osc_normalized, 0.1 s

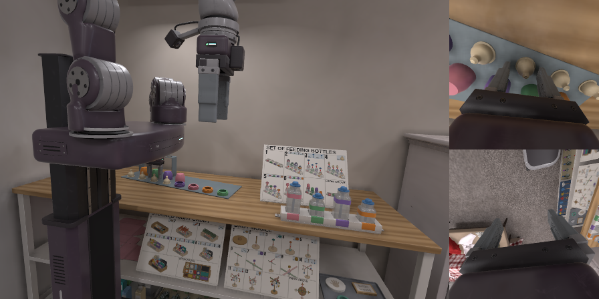R 329 -246 441, 0 0 -100, 0 100 0, 94. L -196 601 35, 0 -1 -100, -100 5 0, 56. Base. Camera 424 -680 455, -16 97 -17, 98 18 5

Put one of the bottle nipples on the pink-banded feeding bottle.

[0.000, 0.000, 0.000, 0.000, 0.000, 0.000, -1.00, 0.000, 0.006, -0.014, 0.000, 0.000, 0.000, -0.20, 0.000, 0.000, 0.000]
